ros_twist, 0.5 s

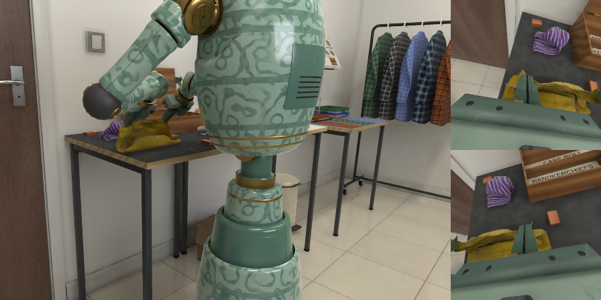R 461 -14 903, 73 1 -68, 1 -100 -1, 2. L 462 159 901, 74 0 -68, 0 -100 -1, 2. Base. Camera -626 868 1094, 64 -73 -22, -75 -66 4

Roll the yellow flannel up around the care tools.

right_twist: {linear: {x: -0.072, y: -0.001, z: -0.048}, angular: {x: -0.01, y: -0.45, z: 0.00}}
right_gripper: {position: 0.003}
left_twist: {linear: {x: -0.072, y: 0.000, z: -0.046}, angular: {x: 0.00, y: -0.45, z: 0.00}}
left_gripper: {position: 0.003}
cmd_vel: {linear: {x: 0.000, y: 0.000}, angular: {z: 0.000}}
